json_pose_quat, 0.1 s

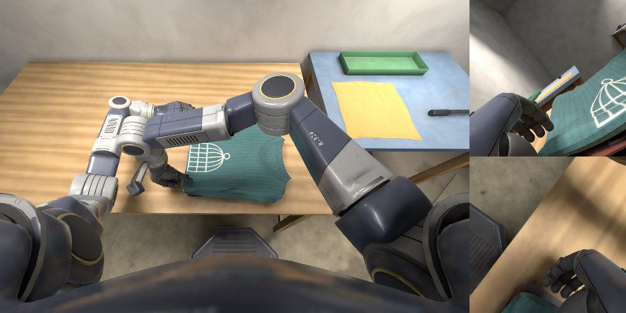R 305 169 872, -2 -63 -78, 2 78 -63, 47, tips 15 16 124, 21 78 125, 4 78 125, -12 78 122, -27 80 109. L 525 160 870, 3 -63 -78, -3 78 -63, 46, tips 15 -15 125, 21 -76 125, 4 -76 125, -13 -77 122, -28 -79 109. Base. Head 0 62. Camera 99 2 1435, 47 0 -88, 0 -100 0
{"right": {"position": [0.305, 0.169, 0.872], "rotation": [0.007, -0.012, -0.942, 0.335], "gripper": 0.047, "thumb": [0.015, 0.016, 0.124], "index": [0.021, 0.078, 0.125], "middle": [0.004, 0.078, 0.125], "ring": [-0.012, 0.078, 0.122], "little": [-0.027, 0.080, 0.109]}, "left": {"position": [0.525, 0.160, 0.870], "rotation": [0.009, -0.022, 0.942, -0.334], "gripper": 0.046, "thumb": [0.015, -0.015, 0.125], "index": [0.021, -0.076, 0.125], "middle": [0.004, -0.076, 0.125], "ring": [-0.013, -0.077, 0.122], "little": [-0.028, -0.079, 0.109]}, "base": [0.000, 0.000, 0.000], "head": [-0.001, 1.080]}

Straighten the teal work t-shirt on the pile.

{"right": {"position": [0.306, 0.181, 0.874], "rotation": [0.004, -0.013, -0.949, 0.314], "little": [-0.028, 0.080, 0.109]}, "left": {"position": [0.526, 0.174, 0.873], "rotation": [0.009, -0.022, 0.949, -0.314], "gripper": 0.044, "thumb": [0.015, -0.017, 0.125], "middle": [0.005, -0.077, 0.124], "little": [-0.027, -0.079, 0.109]}}
